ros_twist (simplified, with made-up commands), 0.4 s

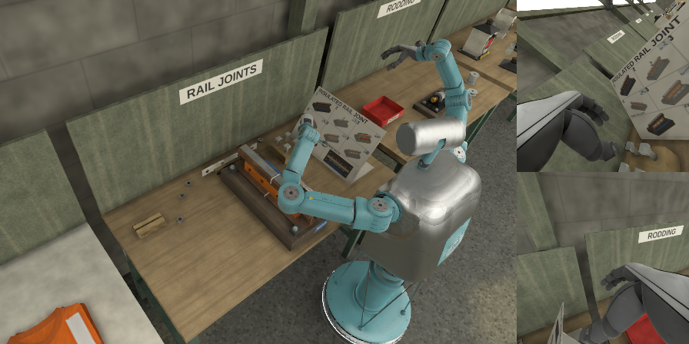R 549 -333 481, 45 54 -71, 77 -64 0, 83, tips 15 -2 124, 24 96 125, 6 96 125. L 622 64 237, 41 -26 -87, -59 65 -48, 42, tips 15 -18 125, 24 -75 125, 6 -75 125. Base. Camera -166 1109 1329, 48 -48 -74, -64 -76 8

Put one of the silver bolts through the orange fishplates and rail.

right_twist: {linear: {x: 0.000, y: 0.000, z: 0.000}, angular: {x: 0.00, y: 0.00, z: 0.00}}
right_gripper: {position: 0.083}
right_thumb: {thumb_x: 0.000, thumb_y: 0.000, thumb_z: 0.000}
right_index: {index_x: 0.000, index_y: 0.000, index_z: 0.000}
right_middle: {middle_x: 0.000, middle_y: 0.000, middle_z: 0.000}
left_twist: {linear: {x: 0.000, y: 0.000, z: 0.000}, angular: {x: 0.00, y: 0.00, z: 0.00}}
left_gripper: {position: 0.042}
left_thumb: {thumb_x: 0.000, thumb_y: 0.000, thumb_z: 0.000}
left_index: {index_x: 0.000, index_y: 0.000, index_z: 0.000}
left_middle: {middle_x: 0.000, middle_y: 0.000, middle_z: 0.000}
cmd_vel: {linear: {x: 0.012, y: -0.089}, angular: {z: -0.005}}
